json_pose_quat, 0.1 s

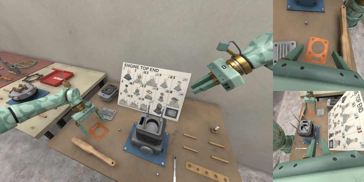R 487 -229 313, 9 66 -74, 99 -11 2, 19. L 480 232 43, -32 -47 -82, -82 57 0, 96. Base. Head 0 41. Camera 181 0 568, 75 0 -66, 0 -100 0
{"right": {"position": [0.487, -0.229, 0.313], "rotation": [0.232, -0.692, -0.627, -0.272], "gripper": 0.019}, "left": {"position": [0.480, 0.232, 0.043], "rotation": [0.265, 0.443, -0.845, 0.140], "gripper": 0.096}, "base": [0.000, 0.000, 0.000], "head": [0.001, 0.722]}

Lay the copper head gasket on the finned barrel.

{"left": {"position": [0.480, 0.231, 0.041]}}
